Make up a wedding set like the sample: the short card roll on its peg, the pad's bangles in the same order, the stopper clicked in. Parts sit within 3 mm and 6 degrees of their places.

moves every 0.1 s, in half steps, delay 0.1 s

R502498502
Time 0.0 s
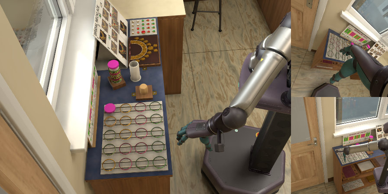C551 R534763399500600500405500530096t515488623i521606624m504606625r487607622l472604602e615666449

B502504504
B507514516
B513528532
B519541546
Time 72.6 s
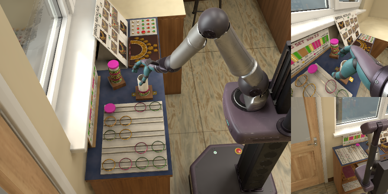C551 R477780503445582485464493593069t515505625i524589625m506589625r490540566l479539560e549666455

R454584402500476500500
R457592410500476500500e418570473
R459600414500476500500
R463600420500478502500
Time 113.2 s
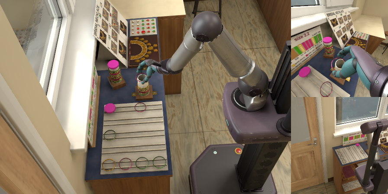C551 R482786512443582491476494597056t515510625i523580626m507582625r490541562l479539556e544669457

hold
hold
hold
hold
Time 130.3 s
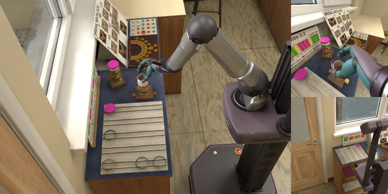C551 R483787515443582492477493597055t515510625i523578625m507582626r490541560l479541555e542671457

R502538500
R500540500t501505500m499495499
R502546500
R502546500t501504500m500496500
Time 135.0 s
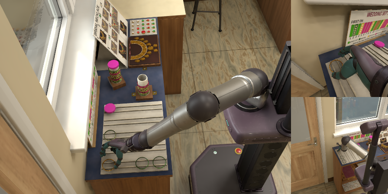C551 R444813413456582463428493569069t515505624i523589625m506589625r490540566l479539560e537702400

hold
hold
R494510494
R487522487
R487532487
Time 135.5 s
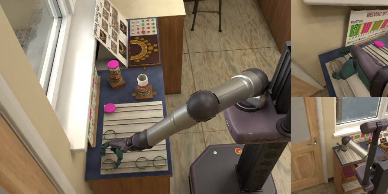C551 R444813413456582463428493569069t515505624i523589625m506589625r490540566l479539560e537702401

R494534492t500505500i500496500m500495500
R500524498
R502514500t500505500i500496500m500495500
Rt500504500i500495500m500496500
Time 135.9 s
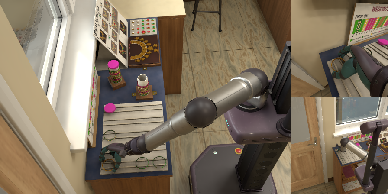C551 R442818411457582463428493569062t515508624i523586625m506585625r490540566l479539560e536708399

R502502502t500504500
Ri500499500m500499500r500500499l500500499
Rr500501498l500501498
Rt500504500i501500500m500497500r500500497
Ri500499500l500501498
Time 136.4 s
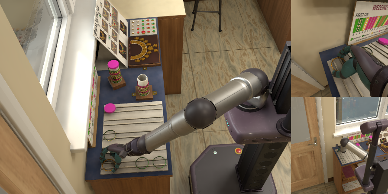C551 R442819411456582463428493569057t516511624i524583625m506583625r490540564l479540558e536709398

Rr500500498
R505486510t499504500l500500498
R509462520
R519442545500504500500
R532434574500512500500
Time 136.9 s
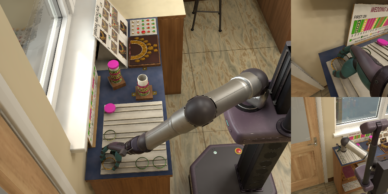C551 R443816412456582463428493569056t515512625i523582626m506583625r490540562l478540556e536707399

R542440602500518500500
R549446615498520500500e508440542
R549452619498520500500e507444548
R551456621500520500500e505448550
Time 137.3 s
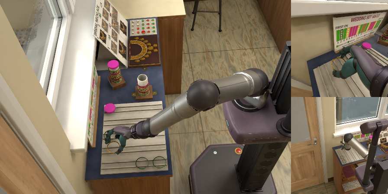C551 R449806429453582467435493576056t515512625i523582626m506583625r490540562l478540556e538695406

R551458621500522500500
R551460621500522500500
R551462623500522500500
R551464623500520500500
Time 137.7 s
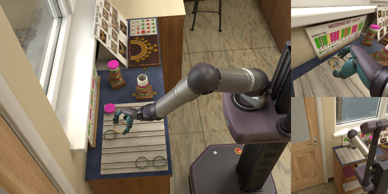C551 R457799450449582473445493583056t515512625i523582626m506583625r490540562l478540556e538686415

R553464623500520500500
R551464623500522500500
R551466623500522500500e507470558
R551468623500522500500
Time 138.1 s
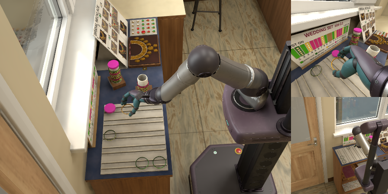C551 R466793472446582480456493590056t515512625i523582626m506583625r490540562l478540556e539679427

R553472623500520500500
R553474625500522500500
R553476625500522500500
R551480623500522500500
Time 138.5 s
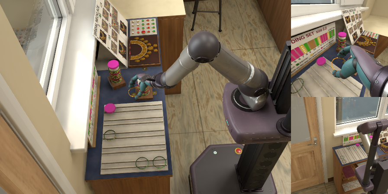C551 R474788493444582487468493594056t515512625i523582626m506583625r490540562l478540556e541674438

R548488611500518500500
R539500594
R528506567
R516508537
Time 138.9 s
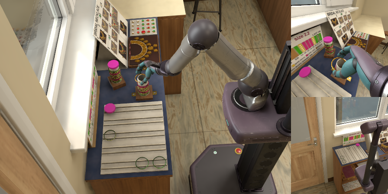C551 R482786512443582492477493597056t515512625i523582626m506583625r490540562l478540556e541672450

hold
hold
hold
hold
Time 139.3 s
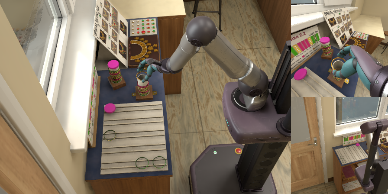C551 R483787515443582492477493597056t515512625i523582626m506583625r490540562l478540556e540672455

R502498500
R502500500e495504490
R502510498e486512493
R500524498
R500534498
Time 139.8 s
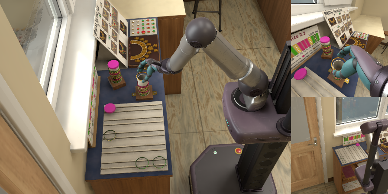C551 R483788515443582492477493597056t515512625i523582626m506583625r490540562l478540556e540673454

R500538500
R502540500
R502540500t501502500
R502530500t500501500m500499500
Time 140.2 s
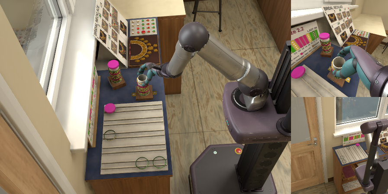C551 R483795514443582492477493597056t515512625i523582626m506583625r490540562l478540556e534677455

R502516502t500499500i500501500m500501500
R502504502t499497500i500504500m500504500
Rt500496500
Rt500497500i500503500
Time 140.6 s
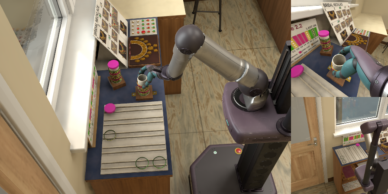C551 R482798515443582492477493597060t515510625i523584626m506585625r490540562l478540556e531681455

R502500500r500500502l500500502
Ri500501500l501499502
Rl501499503
Rr500500502l500500502
hold
R504500500r500500502l500500501
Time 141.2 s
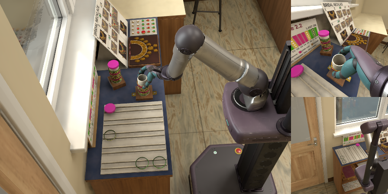C551 R482798515443582492477493597064t515507625i523586626m506587625r490540565l479539559e531681455

hold
hold
hold
R502464500500498500500t500497500i500503500m500502500
R502426498500496500500
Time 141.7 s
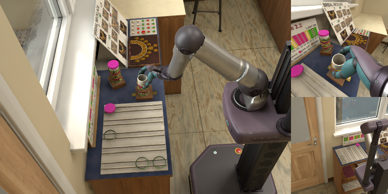C551 R483798514443582492477493597064t515507625i523586626m506587625r490540566l479539559e531681455

R502388492500492500500
R503374484500488500500
R500372470500484500500
R500376456500484500500
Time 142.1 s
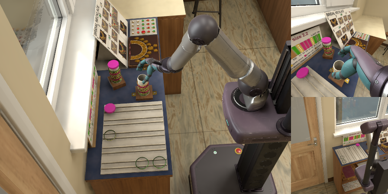C551 R483783513444582490473493596069t515505625i524589626m506589625r490540566l479539559e545669455

R500388434500484500500
R501402416500484500500
R500426398500482500500
R498448386500482500500
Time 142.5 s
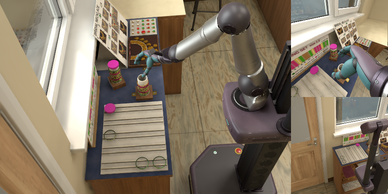C551 R483763503445582485464493593069t515505625i524589626m506589625r490540566l479539559e567657450

R499474376500482500500
R499492370498484500500
R499512368498484500500
R499526370500484500500
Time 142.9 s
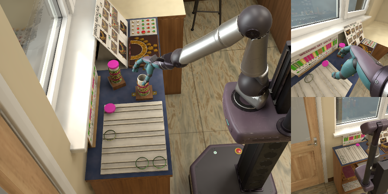C551 R483757482447582480455493589069t515505625i524589626m506589625r490540566l479539559e578655440

R499540374500482500500
R499548376500482500500
R499556380498482500500
R499564384498482500500
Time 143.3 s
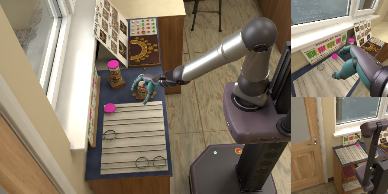C551 R482763460449582475446493584069t515505625i524589626m506589625r490540566l479539559e578657429

R500570388498482500500
R500576394500484500500
R500582398500484500500
R500588402500484500500e450562425
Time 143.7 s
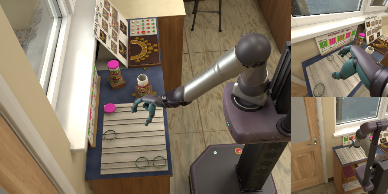C551 R482775440452582469438493578069t515505625i524589626m506589625r490540566l479539559e572663418

R501596410498482500500e444570429
R499600416498482500500e442578431
R500608428498482500500e436586437
R501610438500484500500e437592441
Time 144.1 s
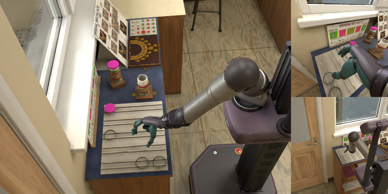C551 R482791423455582465431493572069t515505625i524589626m506589625r490540566l479539559e563675405

R502602456
R503586474
R503556490
R504528498
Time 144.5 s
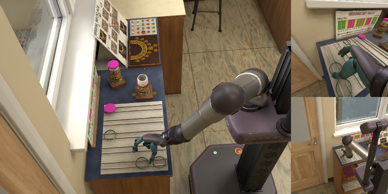C551 R482809414458582462426493567069t515505625i524589626m506589625r490540566l479539559e553690396

hold
hold
hold
R494510494
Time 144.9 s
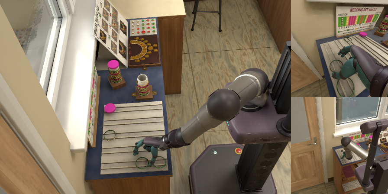C551 R482813413458582462426493567069t515505625i524589626m506589625r490540566l479539559e552693394

R489522491
R489534491
R494534494t500504500i500496500m500495500
R498524500
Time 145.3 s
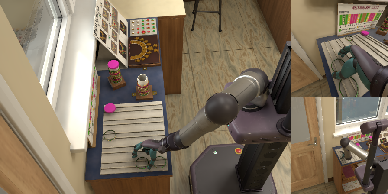C551 R480817412458582462426493567069t515505625i524589626m506589625r490540566l479539559e550696393

R500512502t500504500i500496500m500495500
Rt500504500i500496500m500496500
Ri500495500
Rt500504500
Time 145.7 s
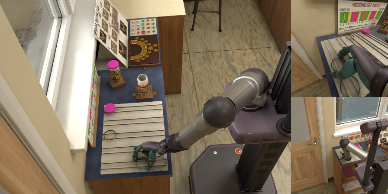C551 R480819412458582462426493567059t515509625i523583626m506583626r490540566l479539559e549700392

Rt500501500i500500499
Rt500502500i500501500m500498500r500500498l500500499
Rt499503500i500499500m500496500r500500497l500500498
Ri500499500
Rm500497499r499500498l501501498
Rt500504500i500499500m500497499r499501498
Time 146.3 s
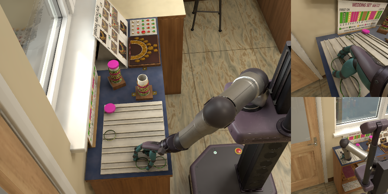C551 R480819412458582462426493567056t515510625i523580625m506582626r491540563l479539558e549700392

Rl500501498
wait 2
R501478518
R502460536
R504444568500508502500
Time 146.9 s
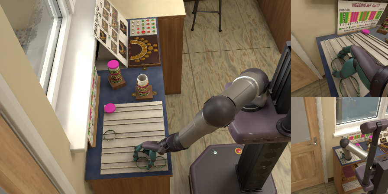C551 R480818413458582462426493567055t515510625i523580625m506582625r490541562l478540556e549699392

R507444592498514502500e495452546
R506446610498520500500e491454551
R507450618498522500500
R507450620500522500500
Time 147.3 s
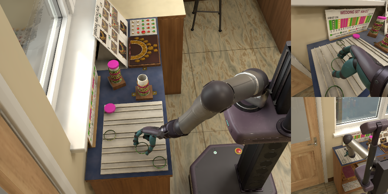C551 R480808428455582465432493573055t515510625i523580625m506582625r490541562l478540556e547690400

R507452622500522500500
R507452622500522500500
R507454622500522500500
R507456622500524500500e493468560
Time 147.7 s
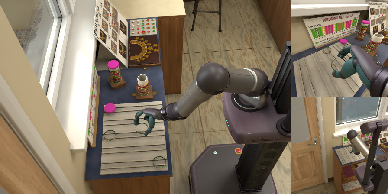C551 R481800449450582471442493581055t515510625i523580625m506582625r490541562l478540556e545683412

R507458622500524500500e497470558
R507458622502522500500
R507460622502522500500
R507460624500522500500
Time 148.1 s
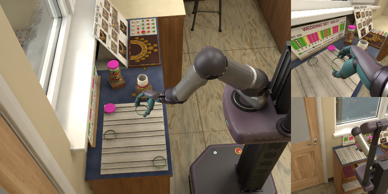C551 R481793470447582478453493588055t515510625i523580625m506582625r490541562l478540556e544677423

R507462624500524502500
R507466626500524502500
R507470626500522500500e493488560
R507476626500522500500
